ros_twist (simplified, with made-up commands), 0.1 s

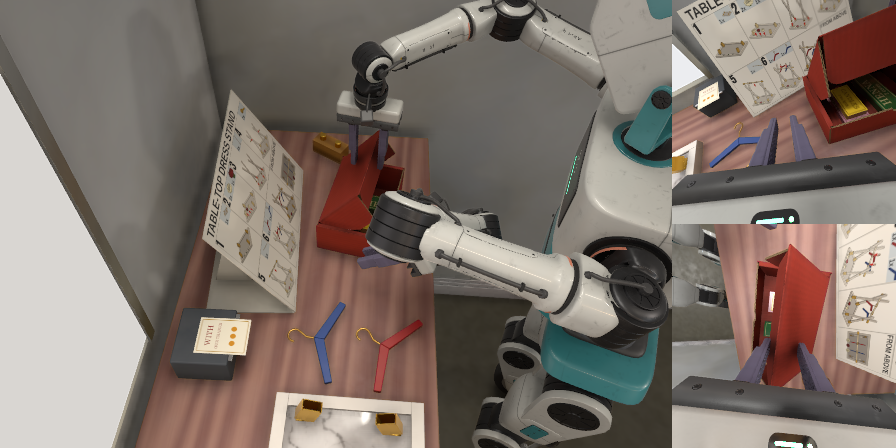R 545 -100 167, -1 -1 -100, 99 15 -1, 49. L 457 109 108, 79 13 -60, 3 -98 -17, 22. Base. Camera 238 754 1066, 26 -57 -78, -91 -41 0

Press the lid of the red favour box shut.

right_twist: {linear: {x: -0.055, y: -0.002, z: -0.055}, angular: {x: 0.10, y: -0.70, z: 0.08}}
right_gripper: {position: 0.048}
left_twist: {linear: {x: 0.057, y: 0.124, z: -0.018}, angular: {x: 0.60, y: -0.14, z: -0.31}}
left_gripper: {position: 0.022}
cmd_vel: {linear: {x: 0.000, y: 0.000}, angular: {z: 0.00}}
